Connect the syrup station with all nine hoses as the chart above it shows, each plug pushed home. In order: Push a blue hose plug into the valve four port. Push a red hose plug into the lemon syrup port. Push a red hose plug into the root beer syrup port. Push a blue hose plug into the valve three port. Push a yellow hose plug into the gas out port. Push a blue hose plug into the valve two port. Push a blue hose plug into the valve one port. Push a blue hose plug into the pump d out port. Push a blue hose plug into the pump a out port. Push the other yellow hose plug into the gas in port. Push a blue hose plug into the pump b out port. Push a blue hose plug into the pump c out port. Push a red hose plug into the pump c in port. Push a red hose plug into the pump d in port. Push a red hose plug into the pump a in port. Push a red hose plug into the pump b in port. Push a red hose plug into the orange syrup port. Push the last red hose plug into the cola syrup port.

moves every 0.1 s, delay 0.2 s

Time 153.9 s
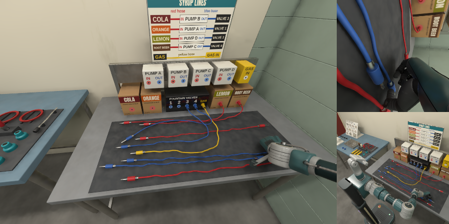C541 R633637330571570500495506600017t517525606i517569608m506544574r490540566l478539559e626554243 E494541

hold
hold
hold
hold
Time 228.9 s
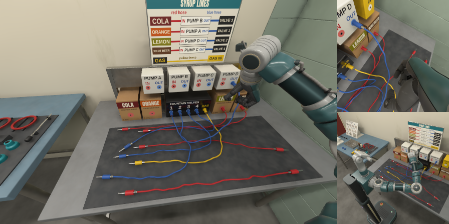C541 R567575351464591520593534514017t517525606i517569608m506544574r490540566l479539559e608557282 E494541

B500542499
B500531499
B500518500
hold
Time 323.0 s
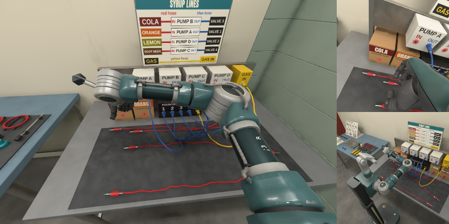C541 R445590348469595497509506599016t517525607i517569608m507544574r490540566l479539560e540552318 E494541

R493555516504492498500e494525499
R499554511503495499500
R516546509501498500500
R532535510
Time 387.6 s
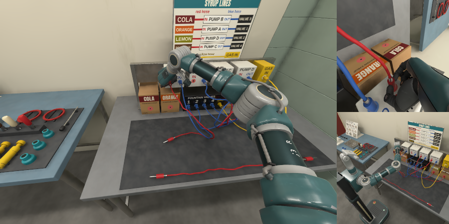C541 R503582407524563573413547488006t521531607i518560609m506545562r490543556l478542551e563550315 E494541

Rt500497500i500502499
R499501499t500495501i499505499m500500501
Rt498494499i499508499m500499505r500500503l500499501
Rt497496499i499506500m500498507r500499504l501498505
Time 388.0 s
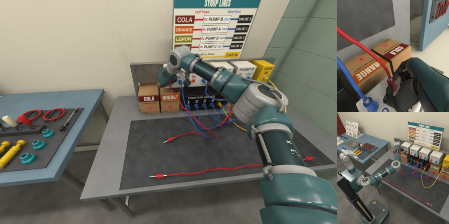C541 R503582407524563573413547488011t521528608i518563608m506545562r490543556l478542551e563550315 E494541

Rt497498499m500499509r500498507l500498504
R499500498t498500500l501498504
R497495492m500501504r500500503l500499505
R495488483t499500500m500500502r500500502
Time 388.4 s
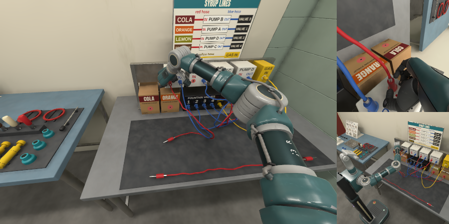C541 R503583407524563573413547488017t518524607i517569608m506543572r490541562l478539555e563550315 E494541

R496484470r500500502
R499485459m500500501
R505490451
R509494446r500499501e536494484
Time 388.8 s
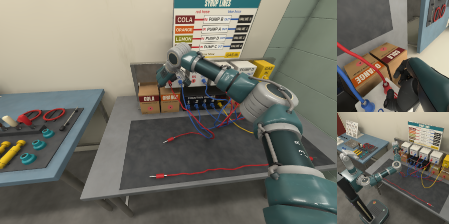C541 R502576393524563574413547488017t517524607i517569608m506543574r490541565l478539559e570548313 E494541

R517497446500502501500
R525498449501504501500
R535500457501507502500
R542501465501510503500
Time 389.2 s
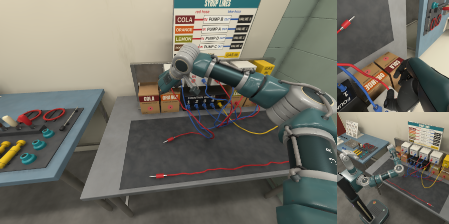C541 R511574372526562574412546492017t517524607i517569608m506544574r490540566l478539559e587547305 E494541

R548502473501512503500
R552503478502513503500
R553506481503513503500e538505459
R553507482503513503500e536505456
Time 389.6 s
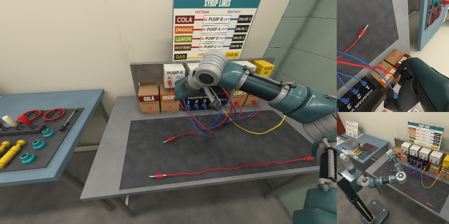C541 R532575361536561571410542509017t517524607i517569608m506544574r490540566l478539559e604549291 E494541

R552509483502513504500
R552511483502513503500
R551513483503513503500
R551515483503513503500
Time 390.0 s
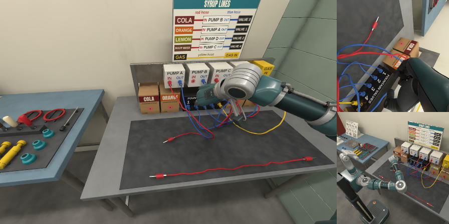C541 R555580354545561565411537527017t517524607i517569608m506544574r490540566l478539559e617553273 E494541

R551516483503512503500
R551517483503512503500
R550518483502512503500
R550518484502513503500
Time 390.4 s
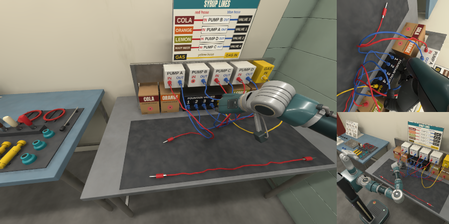C541 R577586347553560559416531545017t517524607i517569608m506544574r490540566l478539559e624555251 E494541

R550518484503513503500e505500455
R551518483503512503500e502500456
R551518483503512503500e500500460
R551518484503512503500e498499465
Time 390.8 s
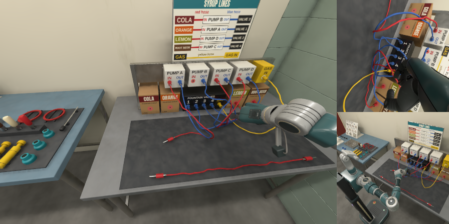C541 R596592341560561552423526558017t517524607i517569608m506544574r490540566l478539559e626554233 E494541

R550518484503512503500
R550518484503513503500
R550518484502513504500
R551518484502512503500
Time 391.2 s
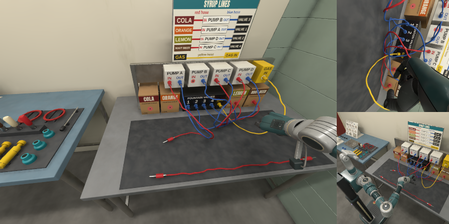C541 R620601333566562542436518574017t517524607i517569608m506544574r490540566l478539559e625554219 E494541

R551518484503512503500e497503483
R550518484503513503500
R550517484504515504500
R549517484504516504500
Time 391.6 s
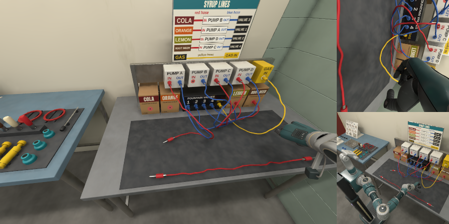C541 R640608327569564533448513584017t517524607i517569608m506544574r490540566l478539559e623555212 E494541

R545514487504517504500
R538511490504518505500e500513502
R529511492504519505500
R523511493504519504500
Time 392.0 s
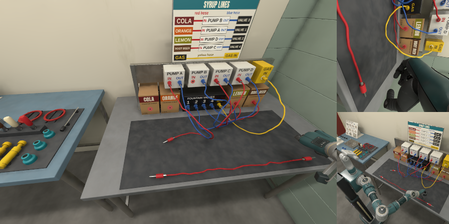C541 R659614321571568519469505595017t517524607i517569608m506544574r490540566l478539559e623557211 E494541

R515515496503514503500
R508520498502507502500
R502516499
R499507500
